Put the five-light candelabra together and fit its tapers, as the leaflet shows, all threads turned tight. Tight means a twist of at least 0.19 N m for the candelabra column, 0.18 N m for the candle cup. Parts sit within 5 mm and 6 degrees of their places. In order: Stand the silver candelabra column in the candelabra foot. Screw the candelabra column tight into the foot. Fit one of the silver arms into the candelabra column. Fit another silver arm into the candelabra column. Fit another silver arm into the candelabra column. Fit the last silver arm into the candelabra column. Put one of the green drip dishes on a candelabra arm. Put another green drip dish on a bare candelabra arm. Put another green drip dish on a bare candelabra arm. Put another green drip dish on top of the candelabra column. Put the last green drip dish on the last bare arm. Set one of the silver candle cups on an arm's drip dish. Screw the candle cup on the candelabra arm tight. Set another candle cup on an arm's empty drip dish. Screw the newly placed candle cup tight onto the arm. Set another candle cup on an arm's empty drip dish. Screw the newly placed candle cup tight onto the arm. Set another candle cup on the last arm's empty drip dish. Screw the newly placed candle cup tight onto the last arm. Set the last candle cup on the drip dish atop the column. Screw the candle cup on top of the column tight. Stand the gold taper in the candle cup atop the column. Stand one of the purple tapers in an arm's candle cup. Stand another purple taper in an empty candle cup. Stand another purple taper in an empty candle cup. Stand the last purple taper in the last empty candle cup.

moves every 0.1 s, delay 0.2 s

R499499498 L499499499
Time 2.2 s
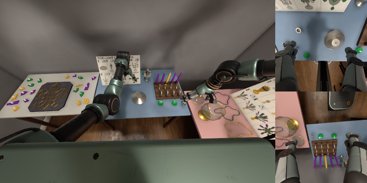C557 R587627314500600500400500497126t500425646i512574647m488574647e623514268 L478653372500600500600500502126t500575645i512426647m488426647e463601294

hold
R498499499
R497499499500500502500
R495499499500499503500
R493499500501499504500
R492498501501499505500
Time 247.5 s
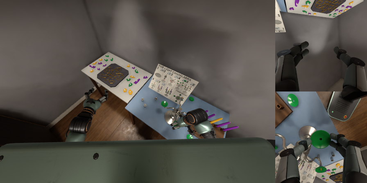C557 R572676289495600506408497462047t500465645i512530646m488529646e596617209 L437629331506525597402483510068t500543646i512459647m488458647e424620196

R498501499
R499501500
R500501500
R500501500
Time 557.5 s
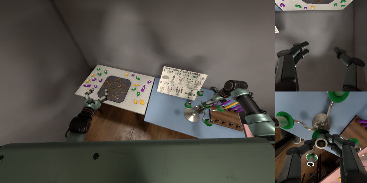C557 R637667326499600499597501526019t500480645i512517646m488516646e624598249 L437629331506525597402483510068t500543646i512459647m488458647e424620195

R499498499500515500500
R499498499500515500500
R499499499500510500500
hold
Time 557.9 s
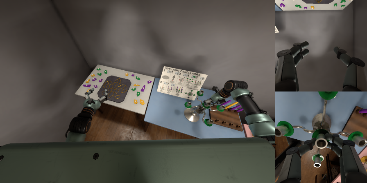C557 R637667326499600500600501504019t500480645i512517646m488516646e624598248 L437629331506525597402483510068t500543646i512459647m488458647e424620195

hold
R499498499500508500500
R499498499500515500500
R499499499500512500500
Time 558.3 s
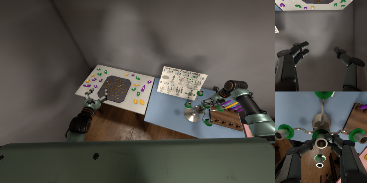C557 R637667326499600500600501498019t500480645i512517646m488516646e624598248 L437629331506525597402483510068t500543646i512459647m488458647e424620195

hold
hold
Rt500517493i500487496m500488496
Rt500506498i500496499m500496499
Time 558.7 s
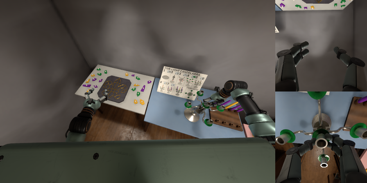C557 R637667326499600500599501485019t500480645i512517646m488516646e624598248 L437629331506525597402483510068t500543646i512459647m488458647e424620195

Rt500499500i500501500m500501500
Rt500498500i500502500m500502500
Rt500497500i500503500m500503500
Rt500496500i500504500m500504500
Rt500492500i500508500m500509500
Rt500494500
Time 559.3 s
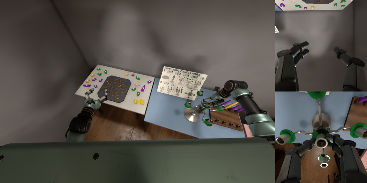C557 R637667326499600500599501485025t500477645i512520646m488519646e624598248 L437629331506525597402483510068t500543646i512459647m488458647e424620195

Rm500506500
hold
hold
Ri500501500
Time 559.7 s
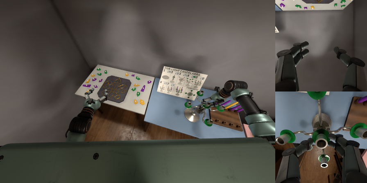C557 R637667326499600500599501484039t500471645i512527646m488527646e624598248 L437629331506525597402483510068t500543646i512459647m488458647e424620195

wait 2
R499491499
R499484499
R499479498
R500477497500498500500
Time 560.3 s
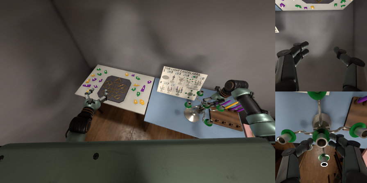C557 R637665326499600500599501484041t500470645i512528646m488528646e624598248 L437629331506525597402483510068t500543646i512459647m488458647e424620195

R503476493498491499500
R507479487495483498500
R513484478491475497500
R517490473489472497500
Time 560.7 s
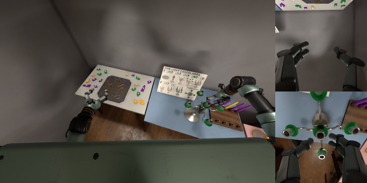C557 R639656324500600498600500493041t500470645i512528646m488528646e629591247 L437629331506525597402483510068t500543646i512459647m488458647e424620195

R515497476490476498500
R510503482493483498500
R504504490496491499500
R501501496
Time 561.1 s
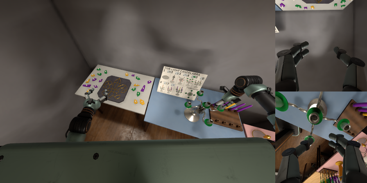C557 R645654315507599485596498529041t500470645i512528646m488528646e632584245 L437629331506525597402483510068t500543646i512459647m488458647e424620196

hold
hold
hold
hold
B499498501
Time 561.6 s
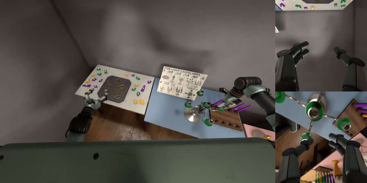C557 R646655313508598483594498534041t500470645i512528646m488528646e632585245 L437629331506525597402483510068t500543646i512459647m488458647e424620195

B497494504
B493487508
B489479513
B485472517
B482465521
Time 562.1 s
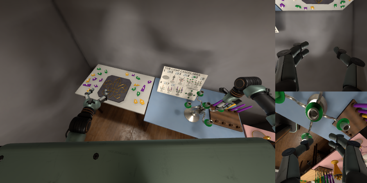C557 R647654313508598483594498534041t500470645i512528646m488528646e635585244 L437629330506526597402483510068t500543646i512459647m488458647e427619193

B479459525
B476453529
B474450531
B472445534
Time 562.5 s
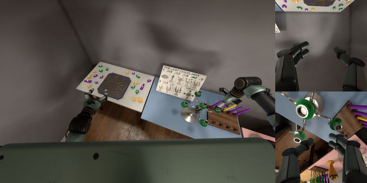C557 R646654313508598483594498534041t500470645i512528646m488528646e633585244 L437629330506525597402483510068t500543646i512459647m488458647e425619195

B471441536
B469437539
B468435540
B468434540
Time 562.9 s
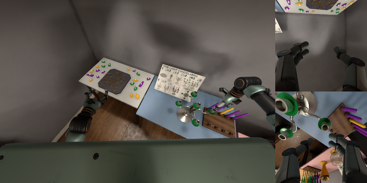C557 R646654313508598483594498534041t500470645i512528646m488528646e633585245 L437629331506525597402483510068t500543646i512459647m488458647e425620195

B468434540
B467434541
B468436539
B469437539
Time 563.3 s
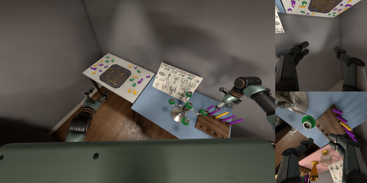C557 R646654313508598483594498534041t500470645i512528646m488528646e632585245 L437629331506525597402483510068t500543646i512459647m488458647e424620196

B471441536
B472445534
B474448532
B477455528
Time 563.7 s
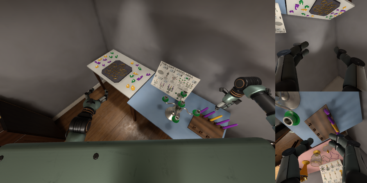C557 R646655313508598483594498534041t500470645i512528646m488528646e631585245 L436629331506525597402483510068t500543646i512459647m488458647e423620196

B480461524
B482465522
B486472518
B489479513
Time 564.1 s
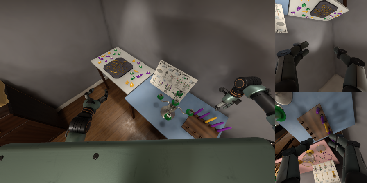C557 R645655313508598483594498534041t500470645i512528646m488528646e633585245 L436629331506525597402483510068t500543646i512459647m488458647e424619195

B493487508
B496493504
hold
hold
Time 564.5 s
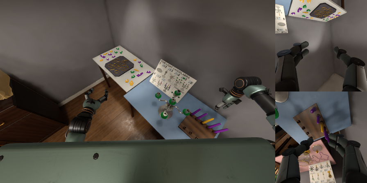C557 R645655313508598483594498534041t500470645i512528646m488528646e631585245 L436629331506525597402483510068t500543646i512459647m488458647e422619196

hold
hold
hold
hold
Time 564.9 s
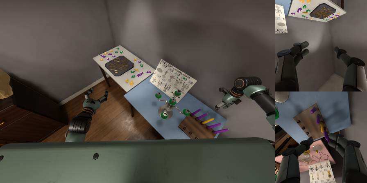C557 R646654313508598483594498534041t500470645i512528646m488528646e632585245 L437629331506525597402483510068t500543646i512459647m488458647e424619195

hold
hold
hold
R502510493498497499500t500504500i500496500m500495500
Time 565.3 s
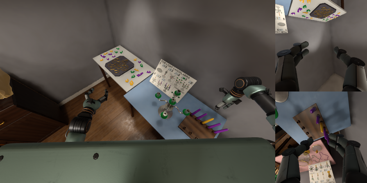C557 R646655313508598483594498534041t500470645i512528646m488528646e631585245 L436629331506525597402483510068t500543646i512459647m488458647e423620196

R506523486495493499500
R509535480493491498500t500504500i500496500
R510538478493491498500t500501500i500499500m500500501
R507534482495494498500t500505499i500496499m500496499
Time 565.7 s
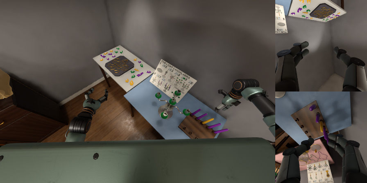C557 R648659310509598480593499538035t500473645i512526646m488525646e630588244 L437629331506525597402483510068t500543646i512459647m488458647e424620195

R503525489497497498500t500502500i500497500m500498500
R501516495498499499500t500504499i500496500m500495499
R500508498499500499500t500500501i500499501m500500501
R500503499t500504499i500498499m500497499
